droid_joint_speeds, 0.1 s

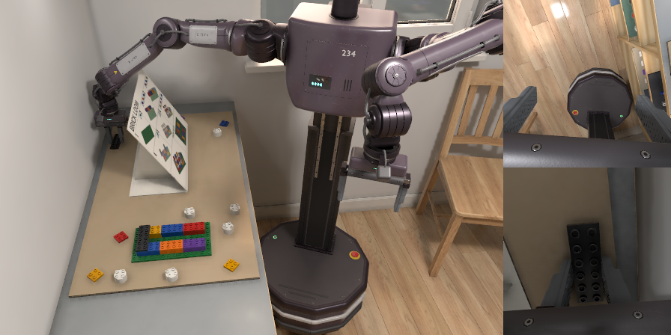R joints 66 93 -132 45 -32 41 -134, 111 -796 824, 0 0 -100, 34 -94 0, 31. L joints 131 25 -125 95 -72 35 154, 509 142 1113, 0 0 -100, 0 -100 0, 110. Torso joints 769. Base. Camera 1220 86 1730, -75 -23 -62, -29 96 0

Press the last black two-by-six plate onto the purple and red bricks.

[0.20, 0.11, 0.78, 0.27, -0.99, -0.62, -0.56, 1.00, -0.01, 0.00, -0.01, -0.02, 0.00, 0.00, -0.02, 0.00, 0.000, 0.000, 0.000, 0.00]
